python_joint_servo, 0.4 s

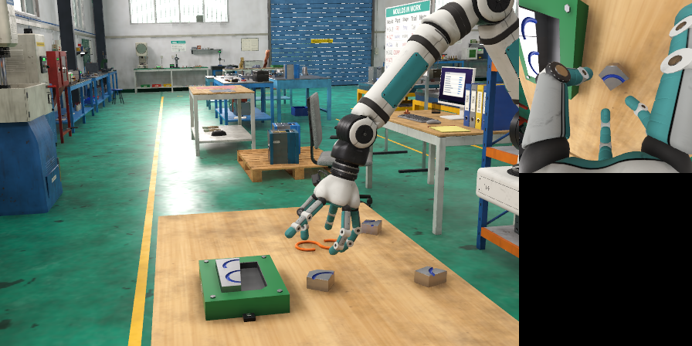R joints -8 26 112 -1 25 -134, 624 75 104, 30 3 -95, -75 62 -21, 71, tips 0 -44 147, 113 -36 129, 25 35 147, -25 35 147, -113 -37 129. Torso joints 669. Base. Camera 933 1227 520, -14 -97 -21, -99 15 -2
arm.servo_j([-0.134, 0.453, 1.946, -0.013, 0.435, -2.333])
arm.gripper.move(0.071)
arm.move_thumb(0.000, -0.044, 0.147)
arm.move_index(0.113, -0.036, 0.129)
arm.move_middle(0.025, 0.035, 0.147)
arm.move_ring(-0.025, 0.035, 0.147)
arm.move_little(-0.113, -0.037, 0.129)
torso.move(0.669)
base.move(0.000, 0.000, 0.000)

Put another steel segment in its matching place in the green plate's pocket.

arm.servo_j([-0.138, 0.477, 1.966, -0.005, 0.418, -2.467])
arm.move_thumb(0.000, -0.043, 0.147)
arm.move_index(0.113, -0.037, 0.129)
arm.move_middle(0.026, 0.035, 0.147)
arm.move_little(-0.114, -0.037, 0.128)
